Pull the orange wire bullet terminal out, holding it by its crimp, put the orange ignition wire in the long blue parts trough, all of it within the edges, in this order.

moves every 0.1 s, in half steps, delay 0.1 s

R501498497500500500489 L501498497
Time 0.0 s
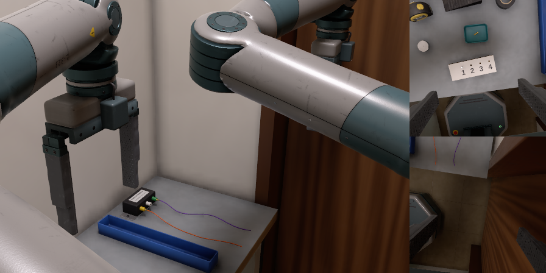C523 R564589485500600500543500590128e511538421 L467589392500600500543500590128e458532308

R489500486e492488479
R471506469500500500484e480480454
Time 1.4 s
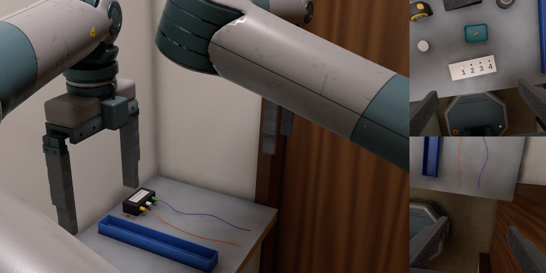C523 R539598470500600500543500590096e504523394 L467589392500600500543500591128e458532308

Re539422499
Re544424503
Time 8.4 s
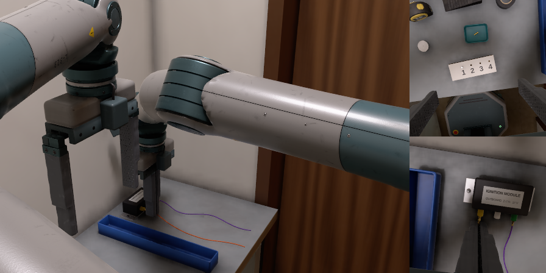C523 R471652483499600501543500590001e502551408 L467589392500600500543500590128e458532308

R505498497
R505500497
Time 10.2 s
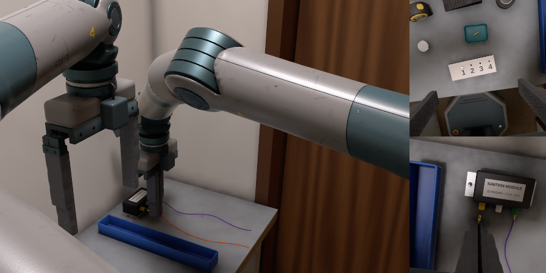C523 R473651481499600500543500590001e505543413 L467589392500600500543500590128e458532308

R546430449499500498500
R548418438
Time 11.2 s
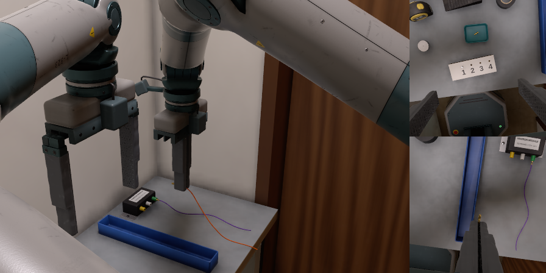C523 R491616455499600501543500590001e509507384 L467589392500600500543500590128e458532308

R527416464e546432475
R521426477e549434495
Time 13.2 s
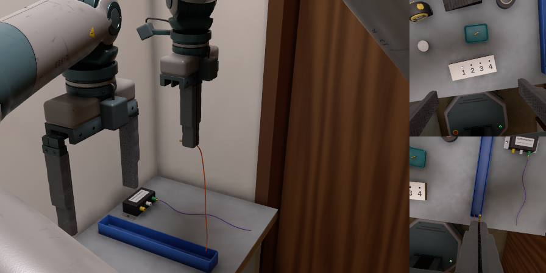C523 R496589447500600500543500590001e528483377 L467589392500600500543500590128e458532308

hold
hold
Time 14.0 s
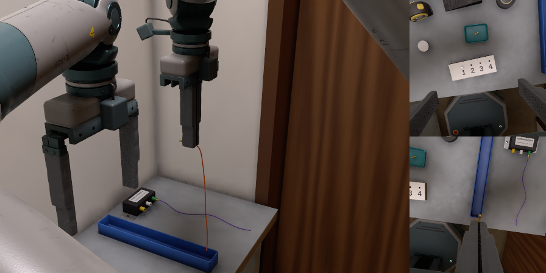C523 R496589447500600500543500590001e528483377 L467589392500600500543500590128e458532308

hold
hold
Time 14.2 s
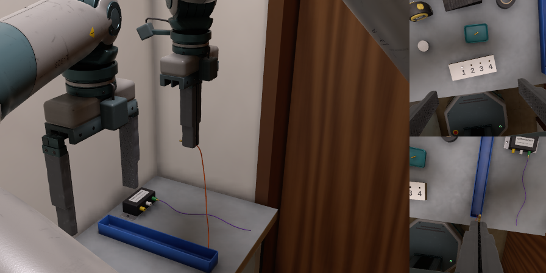C523 R496589447500600500543500590001e528483377 L467589392500600500543500590128e458532308

hold
hold
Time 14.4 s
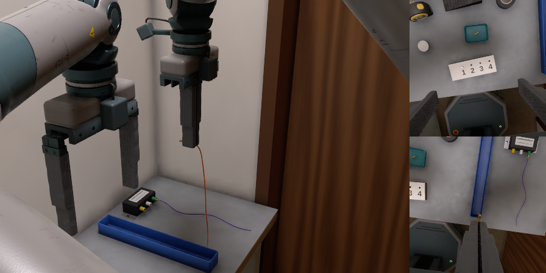C523 R496589447500600500543500590001e528483377 L467589392500600500543500590128e458532308

hold
hold
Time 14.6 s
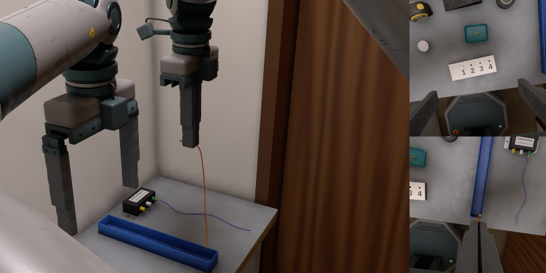C523 R496589447500600500543500590001e528483377 L467589392500600500543500590128e458532308

hold
hold
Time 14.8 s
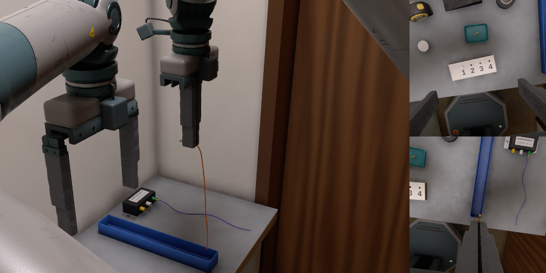C523 R496589447500600500543500590001e528483377 L467589392500600500543500590128e458532308

hold
hold
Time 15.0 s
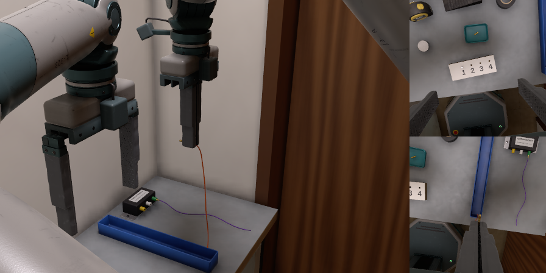C523 R496589447500600500543500590001e528483377 L467589392500600500543500590128e458532308

hold
R499510498
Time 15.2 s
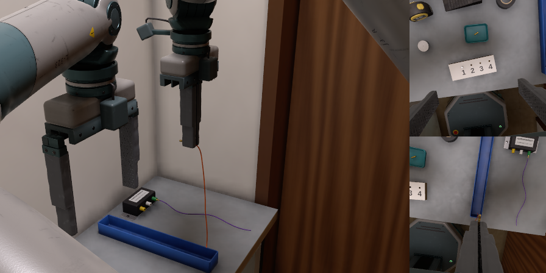C523 R496589447500600500543500590001e528483377 L467589392500600500543500590128e458532308

R496522498
R494536499
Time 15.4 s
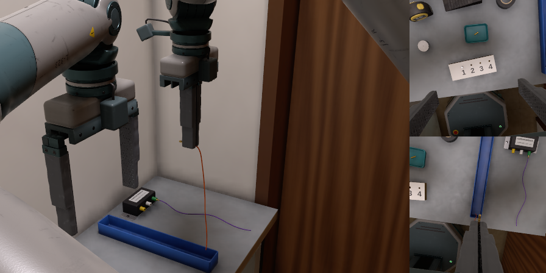C523 R495590447500600500543500590001e528484377 L467589392500600500543500590128e458532308

R493546500
R493560500e477526524
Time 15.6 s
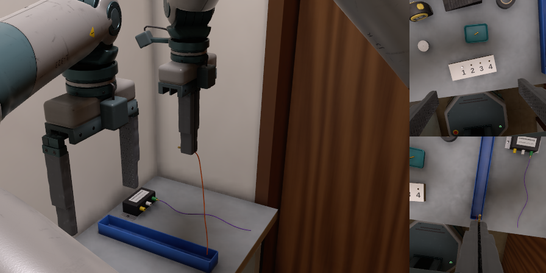C523 R495594447500600500543500590001e526485377 L467589392500600500543500590128e458532308

R489570502501500502500
R474578512
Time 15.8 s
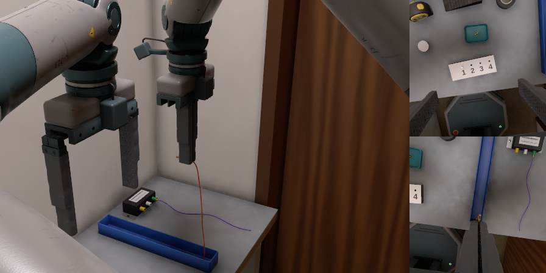C523 R494599447500600500543500590001e524487379 L467589392500600500543500590128e458532308

R456582521
R438586530e429596531
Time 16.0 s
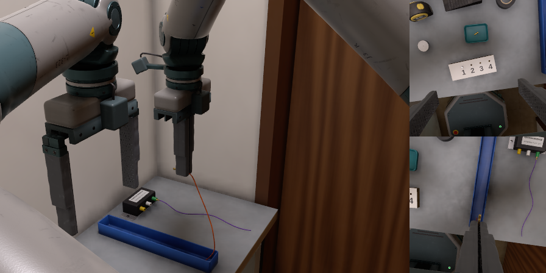C523 R491607448500600500543500590001e522490382 L467589392500600500543500590128e458532308

R430588535e422616523
R424588537e427622523
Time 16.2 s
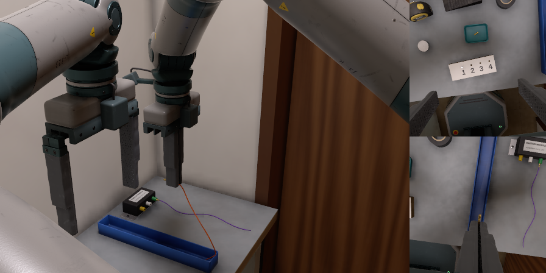C523 R486614451500600499543500590001e516497385 L467589392500600500543500591128e458532308

R423588535e436624526
R423586535e447624532
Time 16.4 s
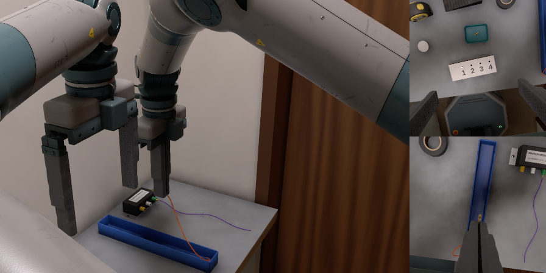C523 R478623455500600499543500590001e510508387 L467590392500600500543500591128e458532308

R423588535e456626540
R419588537e474614559
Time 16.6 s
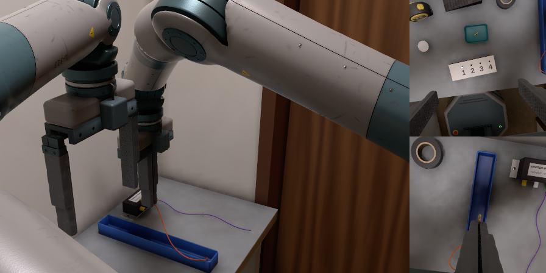C523 R472631458501600500543500590001e505519390 L467589392500600500543500590128e458532308

R419586537e485610569
R431576532e494598568
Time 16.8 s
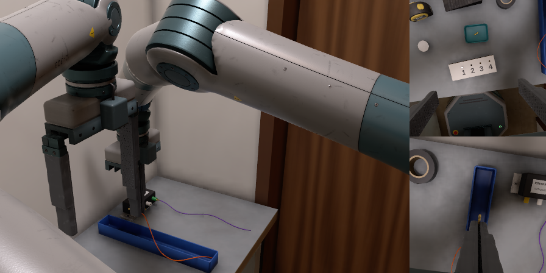C523 R464639461501600500543500590001e502529394 L467589392500600500543500591128e458532308

R443564527e499588558
R458548520
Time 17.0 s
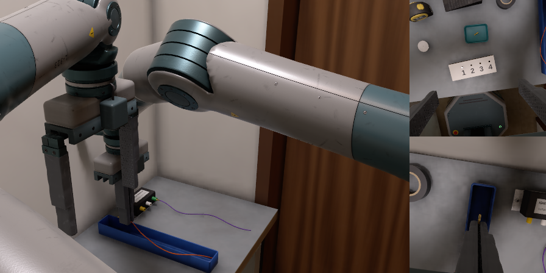C523 R458646464501600499543500590001e501538400 L467590392500600500543500591128e458532308

R470538512
R481526507e497558518
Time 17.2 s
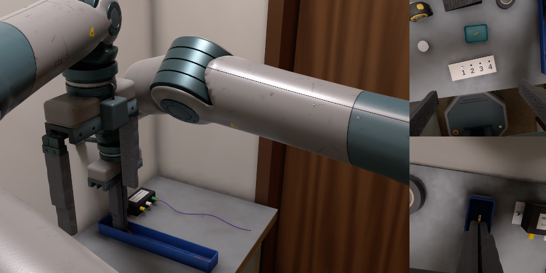C523 R454651466500600500543500590001e501544404 L467589392500600500543500591128e458532308

R490518504e498544508
Re498530504
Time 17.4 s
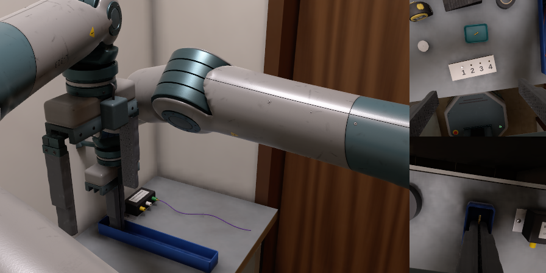C523 R453653467500600500543500590001e501549405 L467589392500600500543500591128e458532308

R499502498
hold
